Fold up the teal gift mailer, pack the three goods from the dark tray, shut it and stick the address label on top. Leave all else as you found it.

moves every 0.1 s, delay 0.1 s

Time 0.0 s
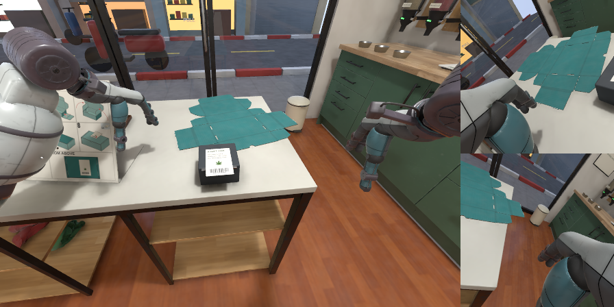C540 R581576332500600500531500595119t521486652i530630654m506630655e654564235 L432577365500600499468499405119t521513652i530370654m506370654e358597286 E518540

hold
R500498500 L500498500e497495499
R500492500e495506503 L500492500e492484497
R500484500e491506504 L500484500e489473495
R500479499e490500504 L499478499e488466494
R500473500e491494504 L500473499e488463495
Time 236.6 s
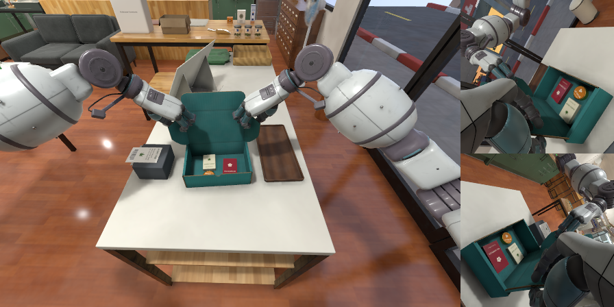C547 R520596376491591541403501476012t523546649i530574651m506583652e625588295 L457598372505591542401499513015t522458650i530425652m506419652e351566279 E500547

R492500494502520499500t500498501i500503502 L509500495502480501500t500501501i500497501
R490500494503519499500t500498501 L510500495503480501500t500500501i500498501m500500501
R489500494503519499500t500497501i500503501m499501501 L511500496503480502500t501501500i500497501m500499501
R489500495503519498500t500496501i500504501 L512500496503481502500t501502500i500497501m500498501
R489500495501515499500t500495501i500505501 L512499497502484501500t501503501i500496501
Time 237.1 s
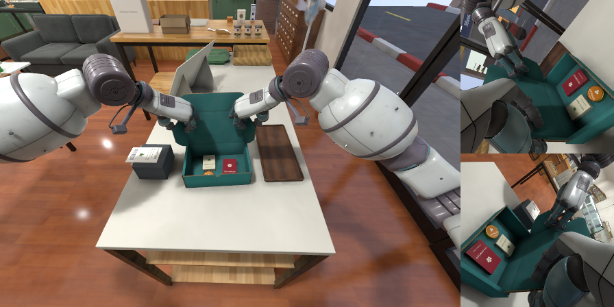C547 R517596374508589545401502512018t521540652i530577653m506580653e625590293 L460598369487589544403497477021t521463653i530422654m506421653e351566279 E500547

R489499495499510500500t501498501i500502501m500501501 L511500497500489499500t501500501i500500501m500500501e509502511
R490499495498505501500i500502500m500502501e493499507 L510500497498495499500t501496500i500502500m500499501
R491499496498500501500t502509498i500497499m500500501 L509500497498500499500t502488497i500506498m500501499
R493500496498497500500t503520495i500491497m500497499 L508499497498503499500t503480494i500510496m500504498
R495500496499494500500t504527492i500486496m500494498 L505499497499505499500t503479494i499511496m500505498
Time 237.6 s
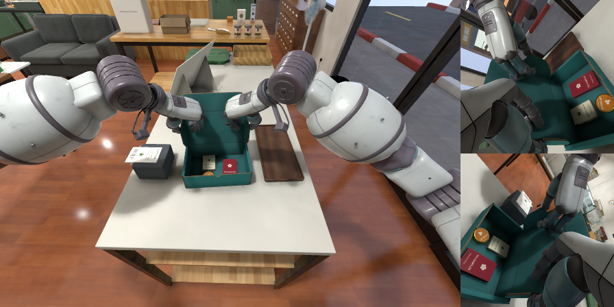C547 R512595371514589543404503527026t520534653i530580654m506580654e622590296 L465598367480589541408497462023t520465653i530422654m506421654e354567283 E500547

R503496496500489502500t503517495i500492498m500496498 L497496495500511498500t502489497i500505499m500502500
R512493496500484504500t502508498 L489494493500517497500t500505501i500493502m500496501
R517492495499481505500t501500500i500501501m500501501 L485492493500519496500t500513503i500488503m499493502
R516492496499480504500t500492502i500506502m500503502 L485492494499520496500t499512503i500491503m499496502
R514491500498480504500t499482503i500512503m500508502 L486492498498520496500t499512502i500493501m500495501
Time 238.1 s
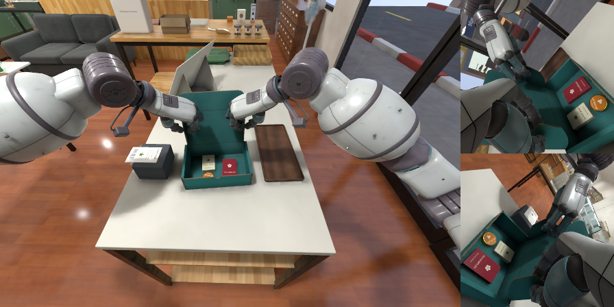C547 R514593369501590544400499505003t522551650i530571652m506576652e627589293 L463595365493590543402501483016t522459652i530424653m506421654e350565277 E500547

R512490503497481504500t499487503i500507502m500503501 L488490501497520496500t500506501i500498500m500499500
R512488503496482503500t499489502i500506501m500504501 L488488501497518497500t500506500i500496500m500496500
R513484501497485502500t500494501i500505500m500504500 L487484499497515497500t500501500
R514478496498491501500 L486479493498509498500
R514476493 L487477490e493487493
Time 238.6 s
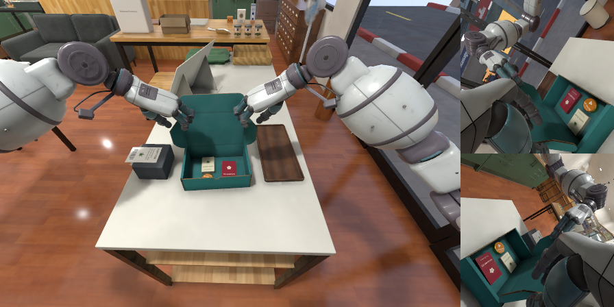C547 R519588368483591538403493475028t521534653i530582655m506582655e629586292 L458590364511591540401507513034t521471654i530417655m506416655e347563274 E500547

R509483494 L492484492
L497494497499500501500
hold
hold
hold
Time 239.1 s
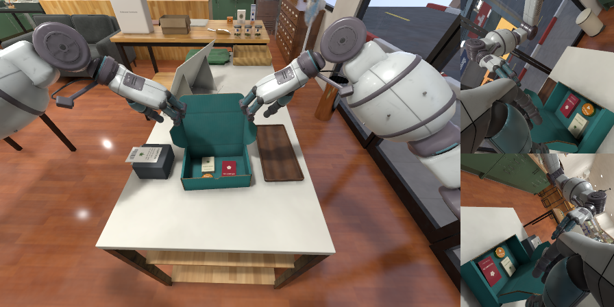C547 R524580366481591537405492471034t521531654i530586654m506585654e631583292 L454583361514591539402508518035t521470654i530415655m506415655e345560272 E500547

hold
R500499498 L500499499
L500499499
hold
hold
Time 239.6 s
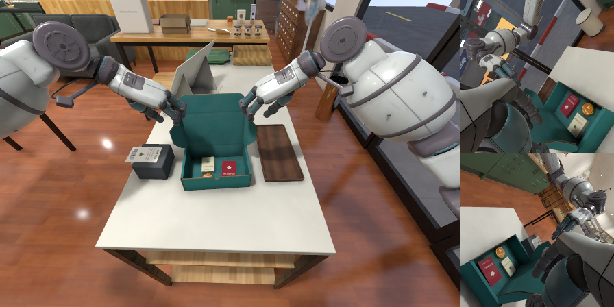C547 R524581366481591536405492471034t521531654i530586654m506585654e631583292 L454583361514591538402508518035t521470654i530415655m506415655e345559272 E500547

hold
hold
R506510482495501503500t500497500i500502500m500503500 L494499501496496494500t500501500i500498500m500498500
R512522466489503506500t500499500i500501500m500501500 L488497502491492489500t500500499i500499500m500499500
R514533463487505507500t500496500i500503500m500504500 L484496502489490487500t500503500i500496500m500497500
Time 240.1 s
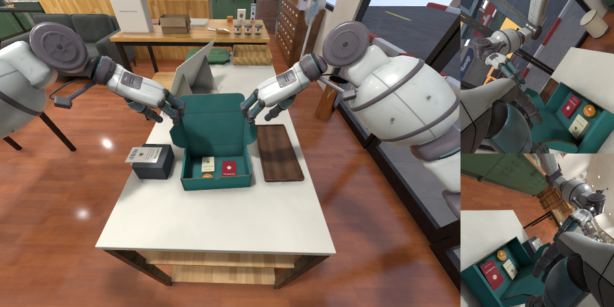C547 R525583361479592532405488472037t521530654i530587654m506587654e633584290 L453583361518592535402514513036t521470654i530414655m506414655e345560271 E500547

R511538472487505507500t500499500i500501500m500501500 L485495502489490486500t500501500i500499500m500499500
R506547486486505506500t500496500i500504500m500504500e510519472 L485498503489490486500t500504500i500496500m500497500
R502554498486505506500t500499500i500501500m500501500e502521479 L487498504489490486500t500501500i500499500m500499500
R501557503487505507500t500496500i500504500m500504500e497523482 L491497508489490487500t500504500i500496500m500496500
R501553503488504506500t500493500i500506500m500506500 L496494511489490487500t500501500i500499500m500499500
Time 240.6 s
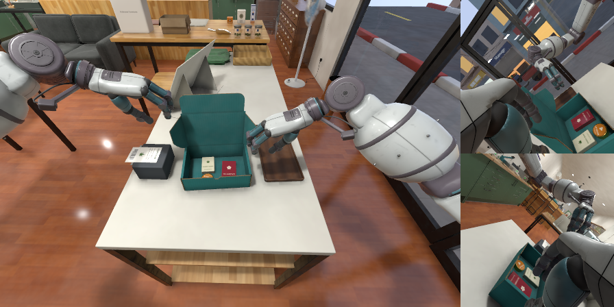C547 R528607351470595512405472486043t521527653i530590655m506590654e640594274 L446580362535591521408537491042t521473653i530411655m505411655e341561263 E500547

R501533501492503504500t500490500i500509500m500509500 L499493512489490486500t500504500i500496500m500496500
R500514500t500489500i500510500m500510500 L500493511489490486500t500501500i500499500m500499500
R500508500 L499493511489490487500t501504500i500496500m500496500
R500513500m500504500 L499493511489490487500t501501500i500499500m500499500
R501517500 L499493512489490486500t500504500i500497500m500496500
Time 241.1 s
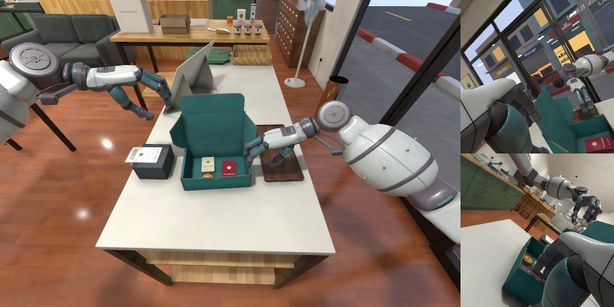C547 R528620352465594504406466492068t521514654i530602655m506602654e638601269 L446576368553584511422553466050t521477653i530406655m505406655e341564261 E500547

R501516500 L500494512489490486500t500501500i500499500m500499500e499503496
R500510500 L501494511490490487500t500504500i500496500m500496500
L505495510491490488500t500504500i500496500m500496500
L524498509494494492500t500504500
L543502507t500501500i500500499m501500500
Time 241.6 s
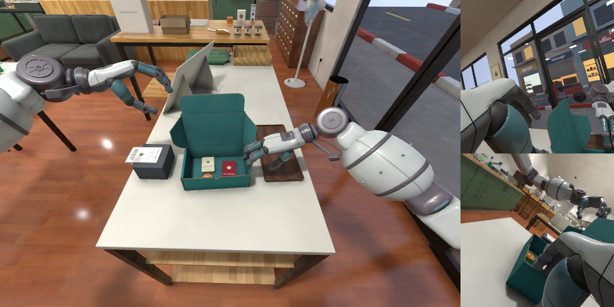C547 R528624352464593505407464492071t521513654i530604654m505604654e638603268 L448573373569572507444560443060t521482653i530402655m505401655e340566261 E500547

Rm501499501 L550504506501499500500t500501500i500499500m501500500e513504525
L545506504502499501500t500499500i500501500m500501500e511502521
Rm500498502 L532509503504500500500e509505514
L521513502506500500500t500498500m500502500e507509507
Ri499498500m500497501 L515515502506500500500t500497500i500502500
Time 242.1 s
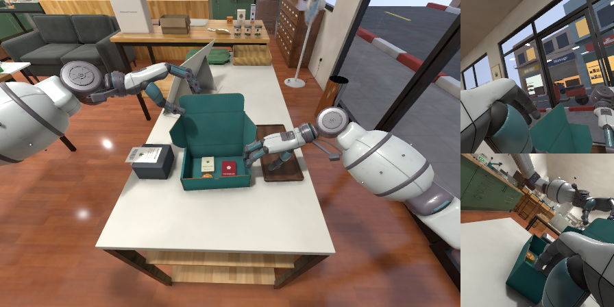C547 R528624352464593505407464492071t521513653i530604654m506604654e637604268 L469576375570571509444562444059t521482653i530402655m506402655e346569271 E500547

L513515501505500501500t501493499i500504499m500503499
L509509502504500500500t501500500i500501500m500501500
Lt500502500
L500501501m500499500
Rm501497501
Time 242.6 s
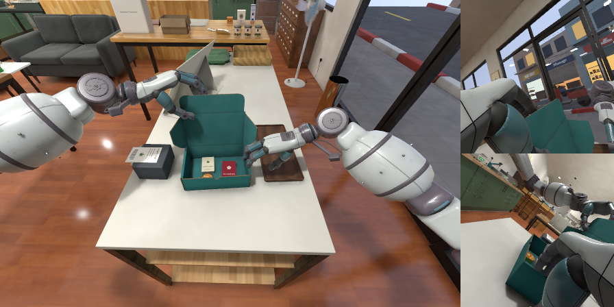C547 R528624352463593505407464492070t521513653i529603654m506604654e638603268 L474580376570570514444565449056t522480653i530404655m506404655e349573272 E500547

hold
Ri500499501
L500501502
L500502503
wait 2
L500500501
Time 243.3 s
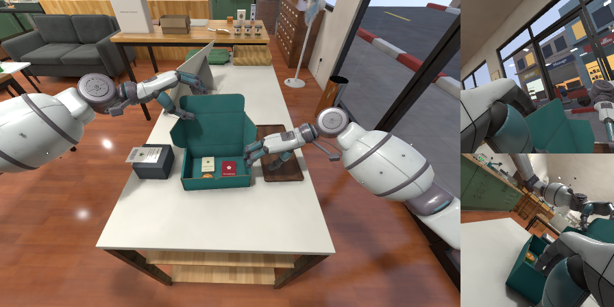C547 R528624352463593505407464492070t521513653i530603655m506604655e638603268 L474581376570570514444565449057t522481653i530404655m506403654e349574272 E500547

Ri500499499
L500501500502500501500
Rm500497500 L500502499508500501500
L500502498513500501500t500499500m500501500
L500503498515500501500
L501502497516500501500i500501500
L501503496518500501500t500495500i500503500m500501500
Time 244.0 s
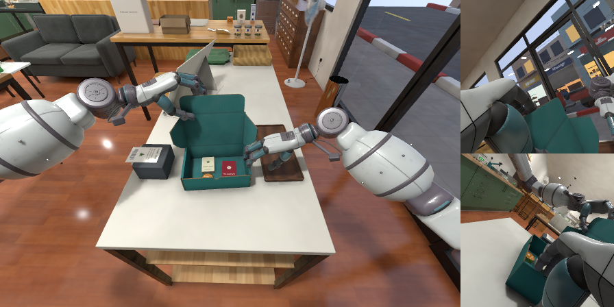C547 R528624352463593505407464492070t521513653i530603654m506603654e638604268 L474581376568569525443572459056t522480653i530403655m506404654e349578269 E500547

Ri501499500m500497501 L502503495520500501500t500491499i500506499m500502499
L502504494520500500500t499485498i500510499m500504499e508532485
L502505495520501500500t499482497i500512498m500505499
L502506496521501501500t498487498i500510499m500503500
L502508496521500501500t497490498i500511499m500504500
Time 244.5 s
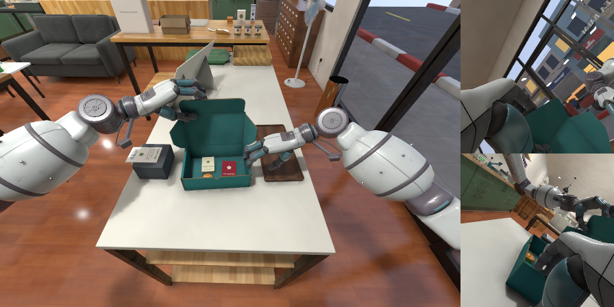C547 R528624352464593505407464492070t521513653i530603654m506604655e638603268 L474581374567557547442580485043t526470652i529407654m506408653e352592262 E500547

L501508496521500501500t496496499i501509499
Ri500498501 L501509497521500502500t496498500i501508500e526543485
L502510497521501502500t496501500i501505500e529542486
L502512498521501502500t496501501e531541487
Ri499499500m501496500 L502513498520501501500t497503501i501503500m500500501e533539487
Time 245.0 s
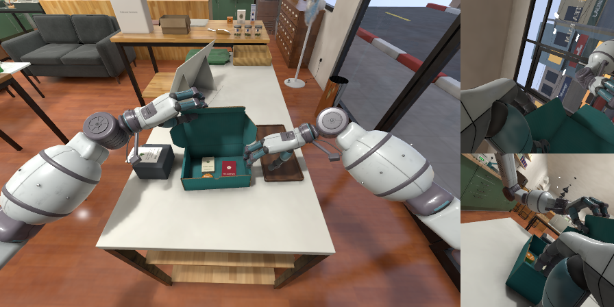C547 R528624352464593505407464492070t521513653i530603655m506603655e638603268 L474583371566538564440579514034t525466652i529410654m506412653e363613254 E500547

L502513499516500501500t497506501i501501500
L502514499510500501500t498508501
L502514499505500501500i500502500
L503515499t498507501i501503500
L503514500t499502501i501501500
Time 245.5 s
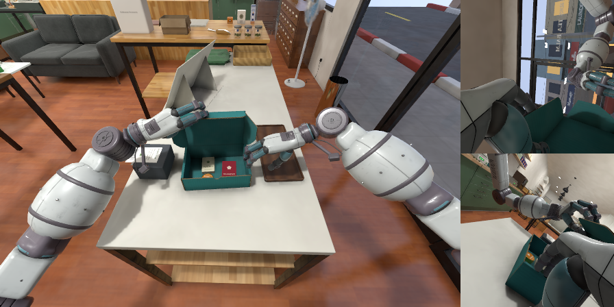C547 R528624352464593505407464492070t521513653i530603655m506603654e638604268 L475588370566523572440573533039t522469652i529409654m506412654e375627248 E500547

L503514500t500496500i501503500m500502500
Ri500500499m501497500 L503513501t500491499i500505499m500503499
L503511502t500491498i500506499
L502504501t500495499i500504499
L500494499500500501500t500503500i501501500m500498500e493494502
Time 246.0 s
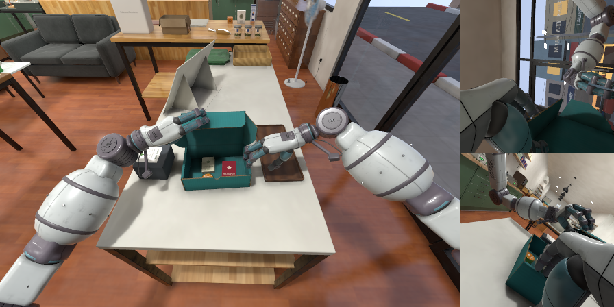C547 R528624352464593505407464492070t521513653i530603654m506603654e638604268 L475593369566522572440573533031t522464652i529412654m506414654e378630246 E500547

L499486498499500501500t499509502i501498501m500496501e488490504
L498484498496500500500t499514502i500494501m500492501e483485505
Ri500499501m500496501 L498486499491500499500t500508501i500499500m500497501
L499488501485500499500t500507500i500496500m500496500
L499488502481501499500t499502500i501500500m500501500
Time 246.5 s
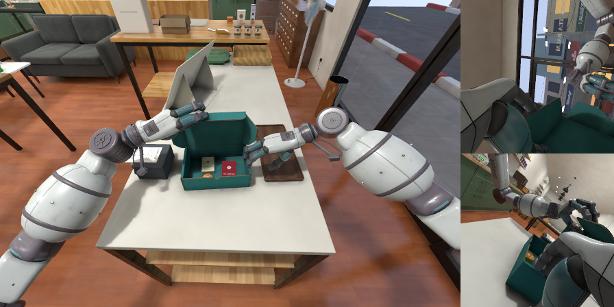C547 R528624352464593505407464492070t521513653i530603654m506604654e638603268 L475587368566525571439574530044t522473653i530408655m506408654e371624247 E500547

L498488503480501499500t500504500i500496500m500497500
L495489500482500499500t500502500i500499500m500499500e468457510
L489487495488500499500t500505500i500496500m500495500
L485488493493500500500i500497500m500495500
L488493495i500497500m500496500
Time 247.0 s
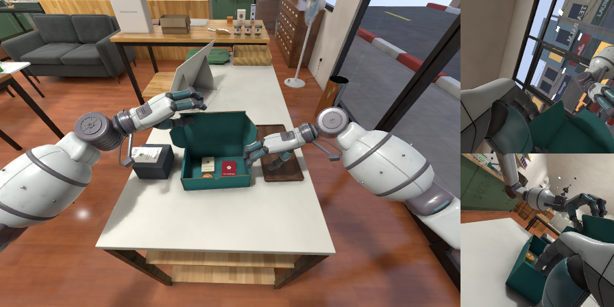C547 R528624352463593505407464492070t521513653i530603655m506604655e638603268 L472581367567545559441581504053t521479653i530405655m506405655e355605252 E500547

L493497498
Ri501499500 L498500499t500501500
hold
hold
hold
R506491499 L484500500
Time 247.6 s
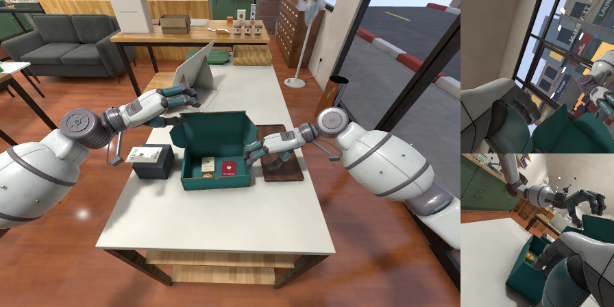C547 R528624352463593505407464492070t521513653i530603655m506603655e638603268 L469579365567547558441581502060t521482653i530402655m506402655e352601250 E500547

R514476498499500499500t500498500i500501500m501498501 L468499499e493499483
R524465499499502506500m500501500 L459498498e491497479
R529464501499503513500t500499500m500503500 L460498497499501500500t500502500i500498500m500499500e492496482
R529466509499503516500t500498500i499503500m499505499 L466501498496503499500m500498500e494495488
R522468517498504517500t500499500i499502500m500503500 L472504501493505498500i500499500m500499500e495494495
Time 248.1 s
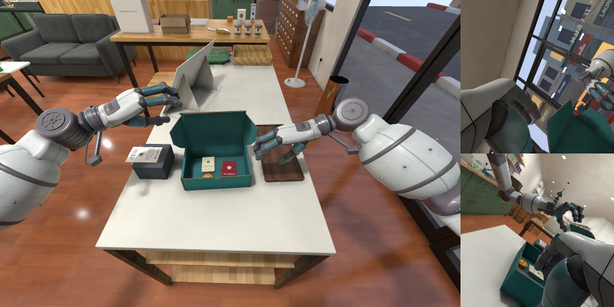C547 R537611351456590505410457495071t521512653i530604655m506602655e643599263 L454578364567547558441581502060t521482653i530402655m506401655e350601242 E500547

R512470526498504518500t500497500i500504500m500504500 L476507504491507498500t500504500i500496500m500496500e500499503
R502471531498504518500i500502500m500502500 L481508505489508498500t500501500i500499500m500499500e506505510
R488472530499504518500t500496500i500503500m500504500 L494511509488509498500t500504500i500496500m500496500
R477474527499504518500t500498500m500502500 L505514513488509497500t500501500i500499500m500499500
R471477525499504517500t500497500i500503500m500503500e471520518 L512514514488508497500t500505500i500495500m500495500
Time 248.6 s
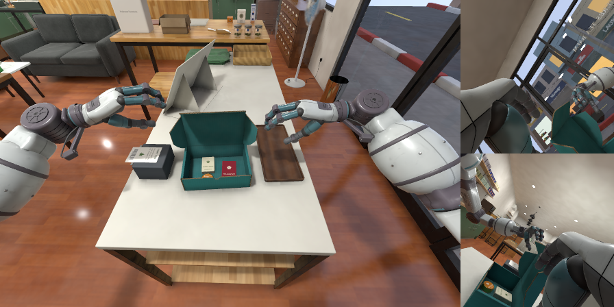C547 R540594364431572507428431501079t521508654i530608655m506608655e638605265 L444581365575552541444583497067t521486654i530398655m506398655e351601245 E500547

R470477524499504515500 L514512512488508498500t500502500i500499500m500499500
R465485516500503511500t500498500i500502500m500502500 L519508508491507499500t500505500i500496500m500496500
R462494508500502507500 L522506504493505499500t500506500i500494500m500494500
R473499502 L516504501496502499500
L507501500
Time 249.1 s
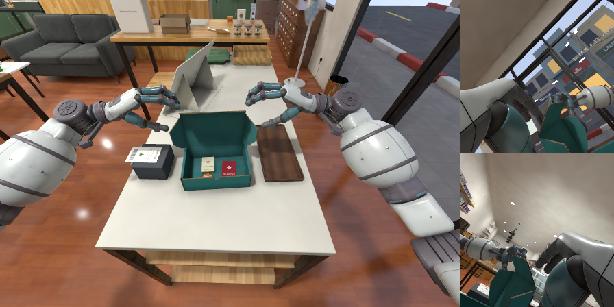C547 R522585373417555509445417506085t521506654i530611655m506611655e623614274 L453587369581554521447584489079t521492654i530392655m506392655e357603257 E500547

R499500499
hold
R500501500
hold
hold
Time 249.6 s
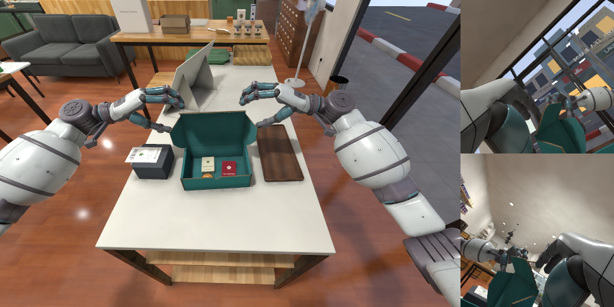C547 R520585373417555510446416506085t521505654i530611655m506611655e622615274 L455587369582554520447584488085t521495654i530389655m506389655e358604258 E500547

hold
R500500501 L500499499
R500501501
L500500499
hold
hold
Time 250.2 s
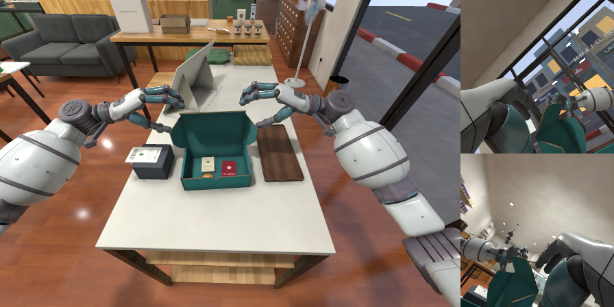C547 R520585374417555510446416506085t521505654i530611655m506611655e622615274 L455587369582554520447584488085t521495654i530389655m506389655e358604258 E500547

hold
R497501499 L504501500
R493502498500501500500e500500499 L508502499e500499501
R488502494500505500500e504502492 L513502495500496500500
R486500490500509500500e508505484 L515501492500491500500
R487500488500510501500e509506482 L515501491500490500500
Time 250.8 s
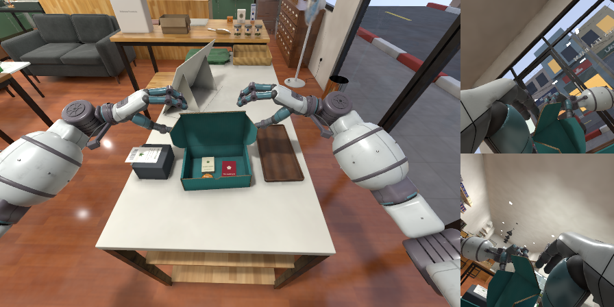C547 R517586373417555512446416507085t521505654i530611655m506611655e622615273 L458588368581554522447584487085t521495654i530389655m506389655e357604257 E500547

R490500491501510501500 L511500493501490499500
R492502496501510501500t501502500m500499500 L508502497501490498500t501499500
R494503498501509502500t501506500i500497500m500498499 L507503499501490498500t501499500i500501500m500501500
R494503498500509502500t501510500i500494500m500496499 L507502499501491499500t501498500
R494503498500509502500t501511500i500493500m500496500 L506502498501492499500t501495500i500504500m500503500
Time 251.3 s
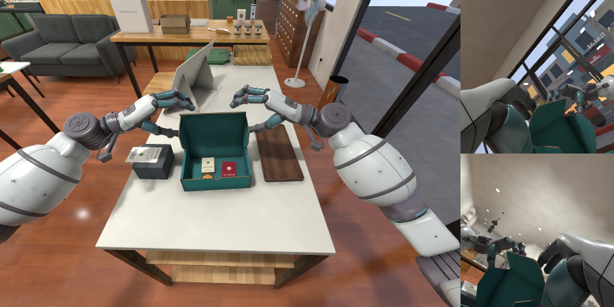C547 R512586370420554527449416516084t521506653i530610655m506610655e626618265 L463588366577553536451585478085t521495653i530389655m506389655e354605249 E500547

Rt501497500i500502500m500502501 L504501499500494499500t501500500i499500500m500501500
R498501499t501494500 Li500499500m500499500
Rt501493500m500503500 Lm500499500
Rt501496500 Lm500499500
hold
